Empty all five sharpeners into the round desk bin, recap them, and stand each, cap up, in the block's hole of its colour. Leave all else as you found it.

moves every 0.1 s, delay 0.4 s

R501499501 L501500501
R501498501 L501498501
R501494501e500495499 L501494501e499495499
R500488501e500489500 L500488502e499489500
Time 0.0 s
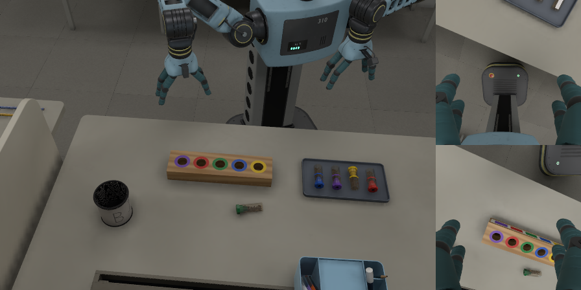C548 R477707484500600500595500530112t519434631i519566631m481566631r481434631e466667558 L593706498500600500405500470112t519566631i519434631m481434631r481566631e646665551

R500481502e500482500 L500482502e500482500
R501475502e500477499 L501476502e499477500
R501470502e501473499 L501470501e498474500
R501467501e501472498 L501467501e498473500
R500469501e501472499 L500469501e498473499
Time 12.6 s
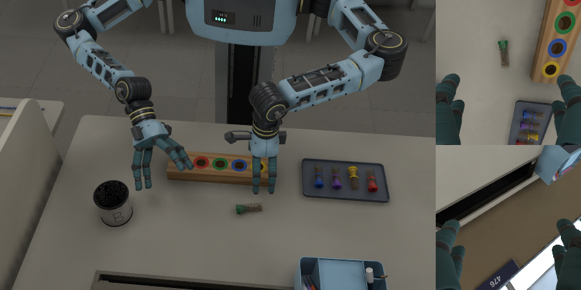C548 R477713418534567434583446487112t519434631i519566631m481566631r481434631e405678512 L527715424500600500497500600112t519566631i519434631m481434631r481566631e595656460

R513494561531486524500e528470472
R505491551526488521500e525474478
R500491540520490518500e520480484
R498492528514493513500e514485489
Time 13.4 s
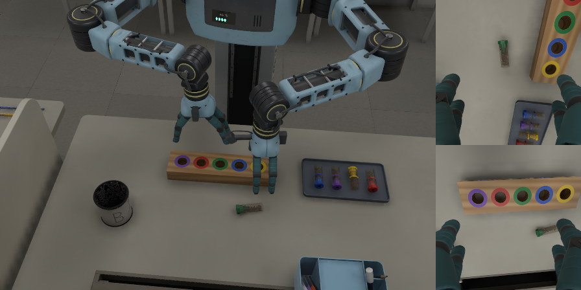C548 R490713452503600496599497490112t519434631i519566631m481566631r481434631e421660492 L527715424500600500497500600112t519566631i519434631m481434631r481566631e595656460

hold
hold
hold
hold
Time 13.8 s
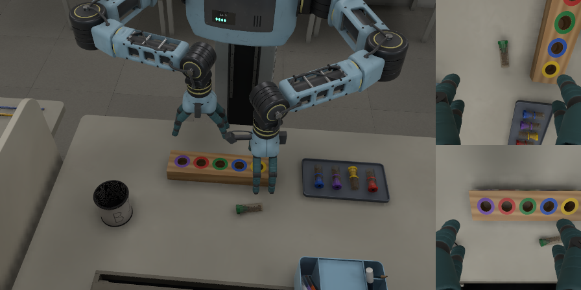C548 R489713454500600500600500492112t519434631i519566631m481566631r481434631e422658491 L527715424500600500497500600112t519566631i519434631m481434631r481566631e595657460

hold
R500500502
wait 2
R500499501
hold
Rt500504500i500495500m500495500r500505500 L500500501t500495500i500505500m500505500r500495500
Rt500512500i500488500m500488500r500512500 L500507501t500488500i500512500m500512500r500488500
Rt500512500 L500515501t500488500i500512500m500512500r500488500
Rt500511500i500489500m500489500r500511500 L500530501t500489500i500511500m500511500r500489500
Rt500511500i500489500m500489500r500511500 L500542501t500489500i500511500m500511500r500489500
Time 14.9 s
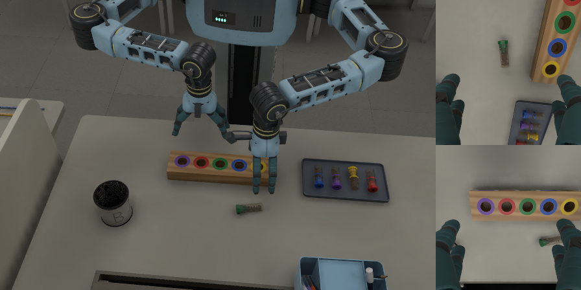C548 R489713454500600500600500492112t519435631i519565631m481565631r481435631e422659491 L527715424500600500497500600112t519565631i519435631m481435631r481565631e595657460

Rt500511500i500489500m500489500r500511500 L500548501t500489500i500511500m500511500r500489500
Rt500511500i500489500m500489500r500511500 L500547501499500500500t500489500i500511500m500511500r500489500
Rt500500499i500496500m500496500r500504500 L500537501t500489500i500511500m500511500r500489500
Rt500509499i500486499m500486499r500514499 L500525502t500489500i500511500m500511500r500489500
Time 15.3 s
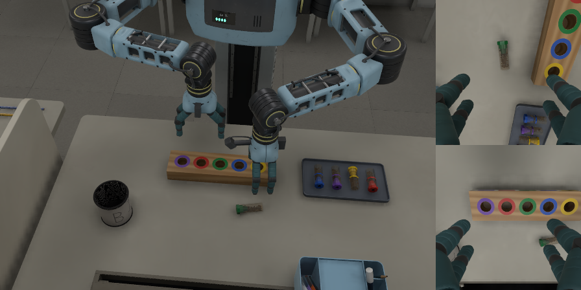C548 R489713454500600500600500492086t519450631i519552631m481552631r481448631e422659491 L527724424500600501497499600086t519550631i519448631m481448631r481552631e595660459

Rt500503500i500498500m500498500r500502500 L501514502t500489500i500511500m500511500r500489500
Rt500504500i500496499m500496499r500504499 Lt500495500i500511500m500511500r500489500
Ri500501500m500501500 Lt500495500i500505500m500505500r500495500
Lt500499500
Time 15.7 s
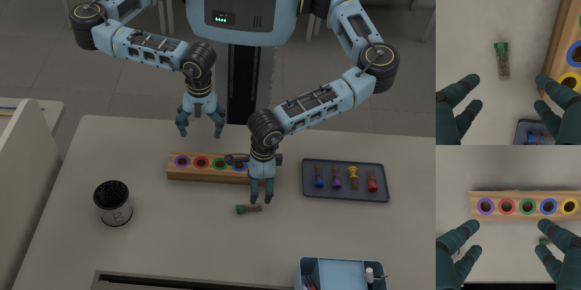C548 R489713454500600500600500492068t519458631i519542631m481542631r481458631e422659491 L527737424500600500497500600059t519536631i519461631m481461631r481539631e593667459

Lt500491498i500510498m500510498r500490498
Lt500499500i500502500m500502500r500498500
Li500501500m500501500r500499500
hold
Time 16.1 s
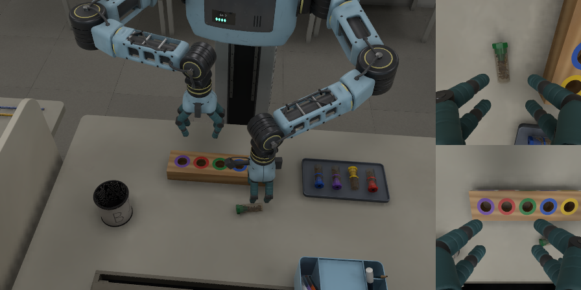C548 R489713454500600500600500492060t519462631i519538631m481538631r481462631e422659491 L527739424500600500497500600044t519530631i519469632m481469632r481531632e593667460

L499499501t500501500
hold
hold
hold
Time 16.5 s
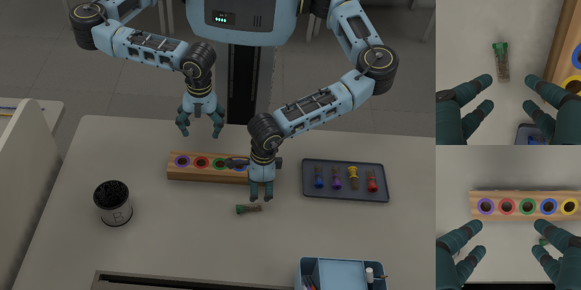C548 R489713454500600500600500492061t519462631i519539631m481539631r481462631e422659491 L527739424500600500497500600040t519528631i519472631m481472631r481528631e593667460

L497506499500498500500e493499498
L495514496500496500500e489504498
L493523494500494500500
L494530494500493500500
L495532496500493500500
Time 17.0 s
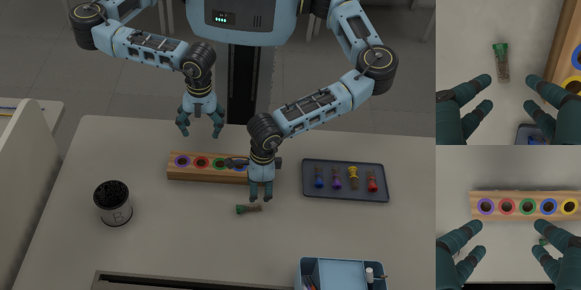C548 R489713454500600500600500492061t519462631i519539631m481539631r481462631e422659491 L527739424500600500497500600040t519528631i519472631m481472631r481528631e593667459

L497531498499495500500
L499525500499497500500
L500517501
L501509501
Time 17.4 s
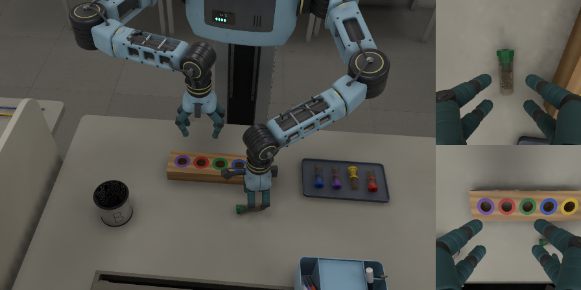C548 R489713454500600500600500492061t519462631i519539631m481539631r481462631e422658491 L525748422500600501489499599040t519528631i519472631m481472631r481528631e588671459

hold
L500501501
Lt500494500i500506500m500506500r500494500
Lt500488500i500512500m500512500r500488500
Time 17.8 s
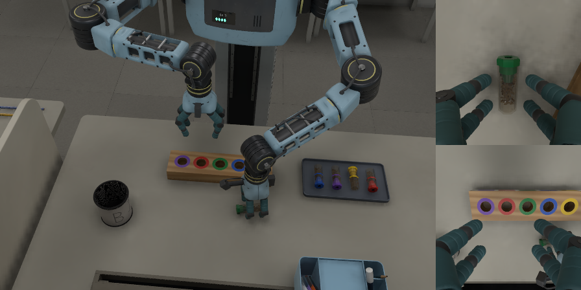C548 R489713454500600500600500492061t519462631i519539631m481539631r481462631e422658491 L524755421500600500487500599040t519528631i519472631m481472631r481528631e586675459

Lt500488500i500512500m500513500r500488500
Lt500488500i500513500m500513500r500487500
Lt500491496i500515494m500515494r500485494
Lt500476487i500537479m500536479r500464479
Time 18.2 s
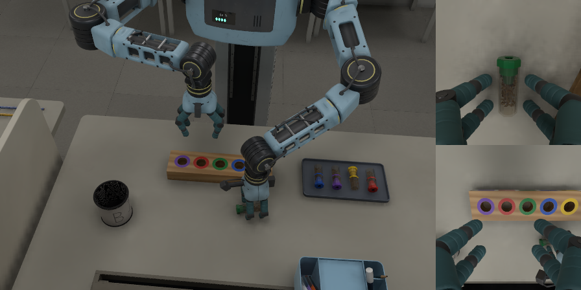C548 R489713454500600500600500492061t519462631i519539631m481539631r481462631e422658491 L524756421500600500487500599031t519523631i519476631m481476631r481524631e586675460

Lt500463475i500551458m500550458r500450458
Lt500463476i500551457m500550457r500450458
Lm500550457
hold
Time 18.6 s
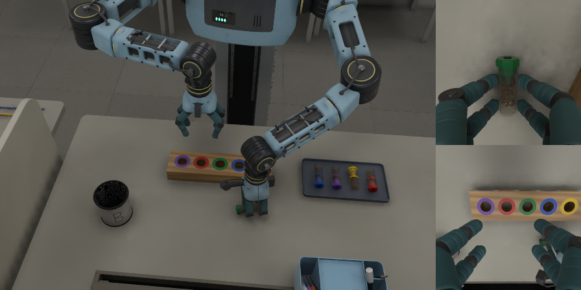C548 R489713454500600500600500492061t519462631i519539631m481539631r481462631e422658491 L524756421500600500487500599019t519517631i519482632m481483632r481517631e586675460

hold
hold
hold
hold
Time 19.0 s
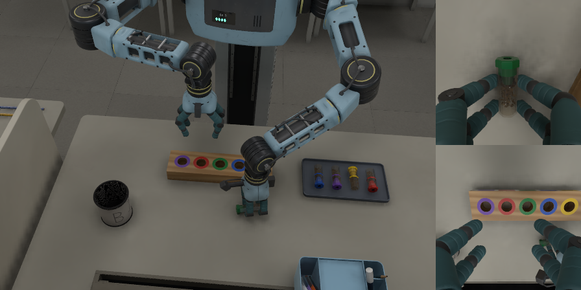C548 R489713454500600500600500492061t519462631i519539631m481539631r481462631e422658491 L524756421500600500487500599017t519515630i519482632m481483632r481516631e586675460

hold
R499499501t500501500i500499500m500499500r500501501 L500498501
R493498499498503499500t500512500i500488500m500488500r500512501 L500490501
R485497496497507497500 L500480501500500501500
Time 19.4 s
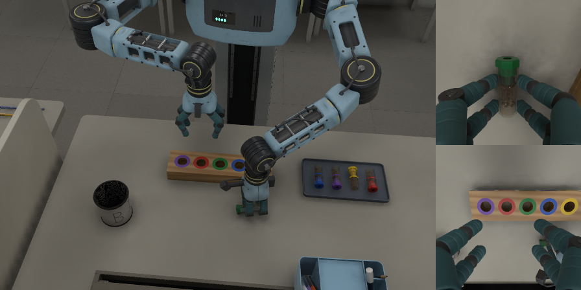C548 R489713454500600500600500492061t519462631i519539631m481539631r481462631e422658491 L524756421500600500487500599017t519515630i519482632m481483632r481516631e586675460

R475496492495511495500t500501500i500498500m500498500r500502500 L499466501497503506500
R467495490494514494500t500511498i500483496m500483496r500517496 L496455502495507511500e526480502
R463494489493516493500t500503500i500496500m500496500r500503500 L488450503492510515500
R463493488493516493500t500514497i500480495m500480495r500521494 L478450503491511517500
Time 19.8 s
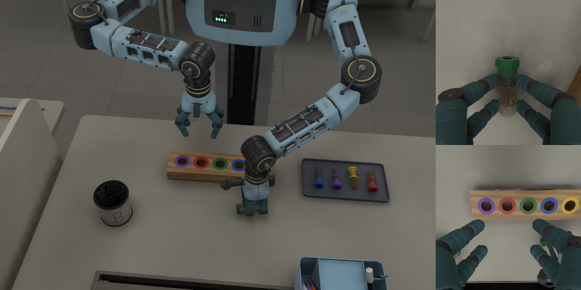C548 R488712454501600499599498489045t519470631i519531631m481531631r481470632e420659493 L525753421500600500487500599017t519515630i519482632m481483632r481516631e587674459

R463494488493516492500t500498501i500503501m500503501r500496501 L467456504490511517500
R464494488494516492500t500497501 L459463504489512517500
R464494489494515492500 L453470504488512517500
R466494489494515492500 L450475505487512518500e491501497
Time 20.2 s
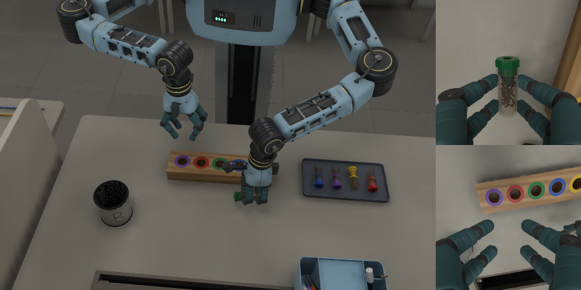C548 R476711450508599491596489473029t519477630i519522630m481522630r481479630e411659501 L521738422485599493495507600017t519515630i519482632m481483632r481516631e596668460

R467494490495514492500 L448481505487511518500e489503497
R468494490495514491500 L446484505486511518500
R469495490496513491500 L445487505486510517500
R470495490496513492500 L444489505485510517500
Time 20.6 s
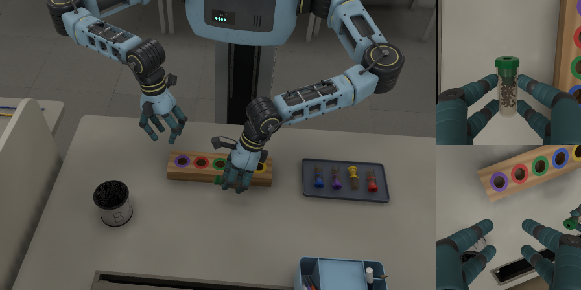C548 R465709445515597482588478457035t519474631i519525631m481525631r481475631e403660510 L506727422465592484506520598017t519515630i519482632m481483632r481516631e596667460

R471495490496512492500 L444491504484510516500
R472495491496512492500 L445492502483509516500
R472495491496511491500 L445494501483509516500e469516499
R473495492497511491500 L444495499482508516500e467518501
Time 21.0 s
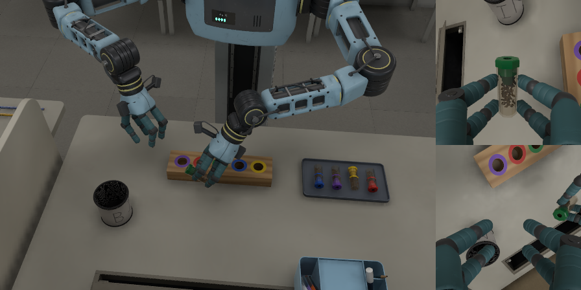C548 R454707441522594474577467446035t519474631i519526631m481526631r481474631e398661518 L487722424446580475513537592017t519515630i519482632m481483632r481516631e590669459

R474495492497511492500 L444497497482507516500
R476495492498510492500e496498511 L444499495482507516500
R476495492498510492500 L445501491481506516500
R477496492498509492500 L446504488481506515500
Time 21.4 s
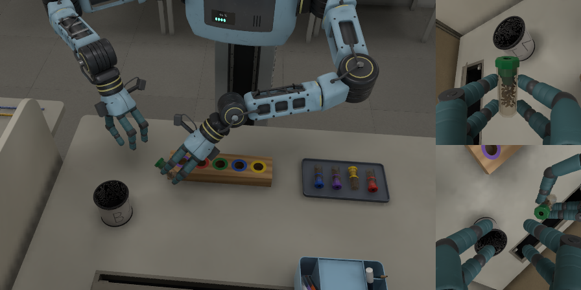C548 R445706438527590467566458438036t519474631i519526631m481526631r481474631e396662524 L468719423430564468513556582017t519515630i519482632m481483632r481516631e580674459

R478496493498509492500 L449507484481505514500
R479496493498508493500 L453509483482504513500
R480496493498508493500 L463509486485502511500
R481497493498507493500 L474508490485502507500
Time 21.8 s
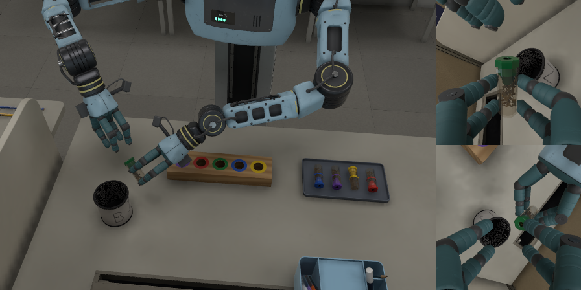C548 R436704435532587462554450432036t519474631i519526631m481526631r481474631e394662528 L448719420418543463508573568017t519515630i519482632m481483632r481516631e566683462

R483497494498507493500 L487505495473506496500
R484497493499507493500 L495503498457510484500
R485498493499507494500 L500501500444514476500
R485499493499506494500 L501500501439515472500
